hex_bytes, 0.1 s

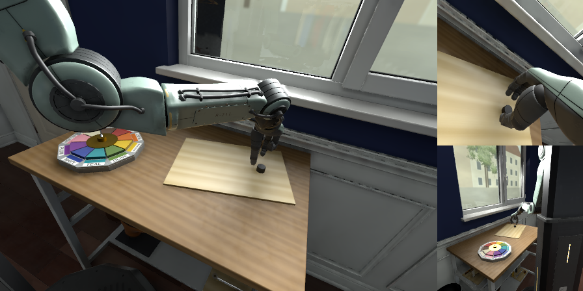R 166 368 535, -1 100 0, 47 0 88, 46, tips 20 24 149, 31 89 150, 8 89 150, -14 48 79. Camera 440, 5 54 84, 100 -10 0

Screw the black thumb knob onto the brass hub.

7C581783D800800800995800800800800800800800800800800800800
